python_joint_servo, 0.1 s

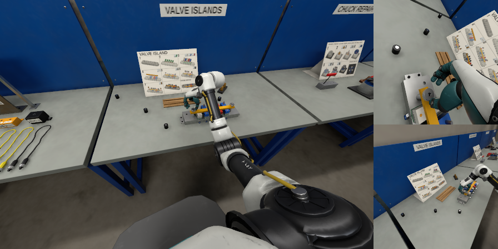R joints 43 18 88 38 -97 -27, 595 -287 93, 0 -1 -100, 82 57 -1, 34, tips 7 20 124, 24 69 125, 6 69 125, -10 40 66, -21 39 59. Torso joints 332. Base. Head -23 46. Camera 90 -36 571, 61 -27 -74, -39 -92 2
arm.servo_j([0.748, 0.315, 1.541, 0.656, -1.687, -0.477])
arm.gripper.move(0.034)
arm.move_thumb(0.007, 0.020, 0.124)
arm.move_index(0.024, 0.069, 0.125)
arm.move_middle(0.006, 0.069, 0.125)
arm.move_ring(-0.010, 0.040, 0.066)
arm.move_little(-0.021, 0.039, 0.059)
torso.move(0.332)
base.move(0.000, 0.000, 0.000)
head.move(-0.402, 0.795)

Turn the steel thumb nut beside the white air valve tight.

arm.servo_j([0.683, 0.296, 1.667, 0.648, -1.726, -0.420])
arm.gripper.move(0.030)
arm.move_thumb(0.016, 0.025, 0.124)
arm.move_middle(0.006, 0.068, 0.125)
arm.move_little(-0.021, 0.040, 0.059)
